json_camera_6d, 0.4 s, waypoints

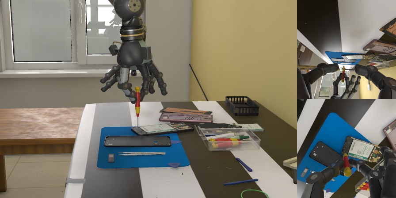R -29 -8 1137, 8 96 26, 70 -24 67, 5, tips 0 -13 144, 23 78 145, 0 11 146, -23 78 145. L -36 -36 1350, 4 84 -54, 100 -1 5, 29, tips 0 25 129, 23 -102 129, 0 -22 131, -23 -103 129. Base. Camera 1051, 0 -97 -22
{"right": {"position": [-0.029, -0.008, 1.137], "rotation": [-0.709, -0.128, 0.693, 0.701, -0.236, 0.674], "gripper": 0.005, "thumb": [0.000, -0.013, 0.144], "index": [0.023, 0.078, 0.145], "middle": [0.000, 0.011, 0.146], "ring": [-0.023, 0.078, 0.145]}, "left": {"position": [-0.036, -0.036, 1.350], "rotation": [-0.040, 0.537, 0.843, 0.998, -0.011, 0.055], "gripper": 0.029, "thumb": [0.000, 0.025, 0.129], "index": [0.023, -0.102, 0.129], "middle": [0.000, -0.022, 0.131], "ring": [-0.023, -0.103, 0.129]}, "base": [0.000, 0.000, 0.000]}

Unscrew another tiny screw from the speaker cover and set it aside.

{"right": {"position": [-0.030, 0.000, 1.139], "rotation": [-0.710, -0.128, 0.693, 0.701, -0.235, 0.674], "gripper": 0.000, "thumb": [0.000, 0.006, 0.135], "index": [0.023, 0.078, 0.145], "middle": [0.000, -0.019, 0.130], "ring": [-0.023, 0.078, 0.145]}, "left": {"position": [-0.036, -0.036, 1.350], "rotation": [-0.040, 0.535, 0.844, 0.998, -0.011, 0.055], "gripper": 0.029, "thumb": [0.000, 0.025, 0.129], "index": [0.023, -0.102, 0.129], "middle": [0.000, -0.022, 0.130], "ring": [-0.023, -0.102, 0.130]}, "base": [0.000, 0.000, 0.000]}
